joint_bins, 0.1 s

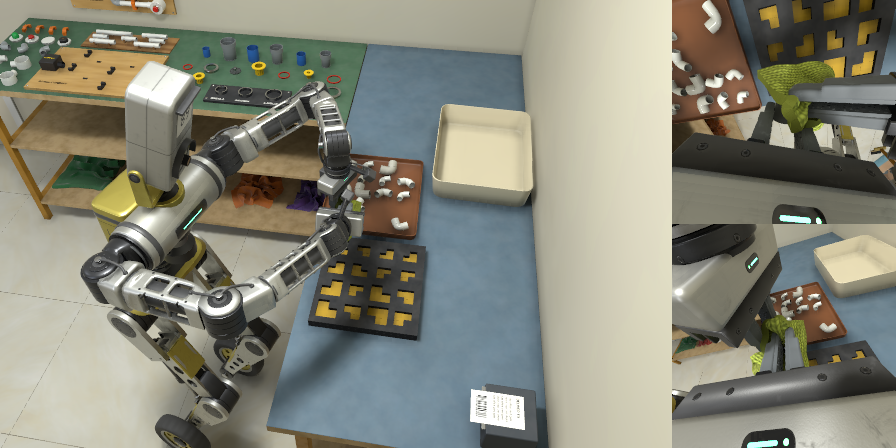R joints 96 1 -94 75 -30 38 -60, 400 245 229, -24 88 -41, 97 26 0, 6. L joints 111 63 -89 116 -73 104 48, 367 262 209, -1 2 -100, -13 -99 -2, 26. Torso joints 358. Base. Camera 855 -704 1292, -31 61 -73, 90 44 -2

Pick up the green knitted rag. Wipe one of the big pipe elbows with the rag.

122 127 132 121 129 133 120 10 127 130 128 125 129 126 97 1 128 128 128 128
